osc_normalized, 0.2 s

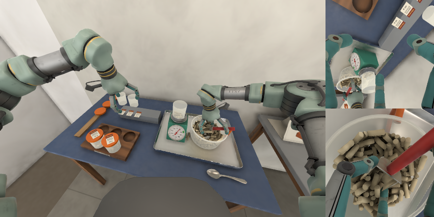R 529 -291 877, -3 -36 -93, -95 31 -8, 89, tips 0 -11 147, 68 41 144, -53 42 145. L 521 177 1069, 27 -8 -96, 67 74 13, 96, tips 0 56 146, 48 -28 147, -49 -28 146. Base. Head 0 40. Camera 113 0 1368, 76 0 -65, 0 -100 0

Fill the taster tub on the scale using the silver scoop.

[-0.013, -0.020, 0.076, 0.148, -0.082, 0.006, -0.05, 0.000, 0.000, 0.000, 0.000, 0.000, 0.000, 0.000, 0.000, 0.000, -0.002, 0.000, 0.001, 0.000, 0.000, 0.000, -0.35, 0.000, 0.000, 0.000, 0.000, 0.000, 0.000, 0.000, 0.000, 0.000, 0.000, 0.000, 0.000, 0.000, 0.000]
